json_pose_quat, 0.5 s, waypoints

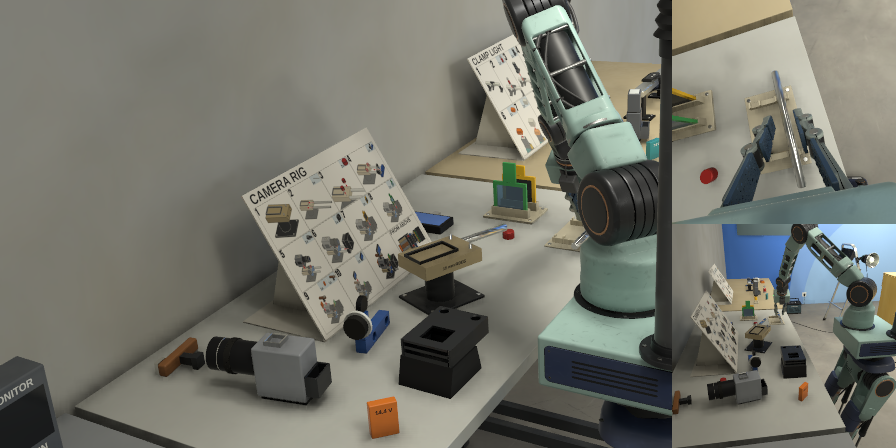R 296 -563 64, 0 -53 -85, -100 0 0, 33. Base. Camera -401 1293 870, 55 -75 -38, -83 -55 -10
{"arm": {"position": [0.296, -0.563, 0.064], "rotation": [0.194, 0.678, -0.681, 0.194], "gripper": 0.033}, "base": [0.000, 0.000, 0.000]}

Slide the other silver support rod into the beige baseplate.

{"arm": {"position": [0.295, -0.585, 0.033], "rotation": [0.193, 0.682, -0.678, 0.195]}}
